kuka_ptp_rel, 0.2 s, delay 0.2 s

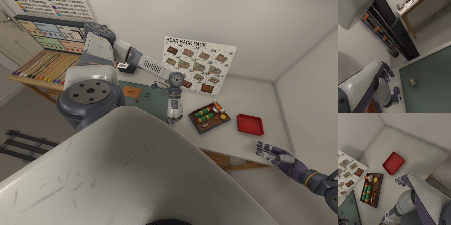R joints 46 69 -69 120 -98 35 -92, 443 -135 146, -18 89 -41, 79 -11 -60, 96, tips 15 -12 123, 21 106 124, 4 106 125, -13 107 122, -28 104 102. L joints 76 70 -110 118 114 -64 -101, 292 244 61, -3 -5 -100, 70 72 -6, 17, tips 17 -24 106, 17 -70 108, 6 -44 74, -10 -40 66, -21 -39 59. Torso joints 756. Base. Head 47 60. Camera 95 49 630, 33 36 -87, 74 -68 0

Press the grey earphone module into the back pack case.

R: PTP_REL {A1 0.01, A2 0.00, A3 0.00, A4 0.07, A5 -0.12, A6 0.01, A7 0.13}
L: PTP_REL {A1 -0.36, A2 0.52, A3 -0.18, A4 -0.17, A5 -0.07, A6 -1.58, A7 -2.43}
L: GRIP(17.4)
